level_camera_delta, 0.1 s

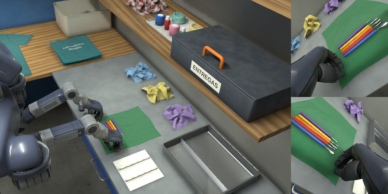R -116 1110 1022, -2 100 -1, 85 3 53, 4, tips 15 39 125, 21 60 127, 4 57 125, -12 53 122, -28 56 110. L -219 1111 1211, -2 100 -2, -92 -3 -40, 3, tips 15 -40 125, 21 -61 125, 4 -56 126, -12 -56 122, -28 -55 110. Base. Camera 1126, 2 62 79, 100 -4 0

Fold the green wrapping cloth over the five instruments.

R499505499499500501496t500506500i500497499m500495500r500494500l500494500 L500502501500500501497t500495499i500500501m500501500r500505500l500506500 B500500500
